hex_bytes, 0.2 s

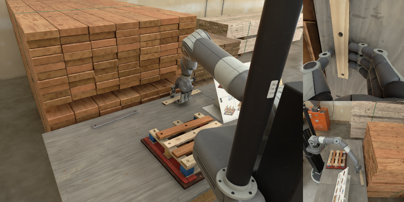R 181 691 1253, -12 98 15, 58 19 -79, 45, tips 0 -72 176, 30 -4 167, 0 -4 167, -30 -4 167. Base. Camera 701, 0 48 88, 100 0 0

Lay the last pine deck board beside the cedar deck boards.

7FB802802800800800C008008A880E800800800800800800800800800800800800
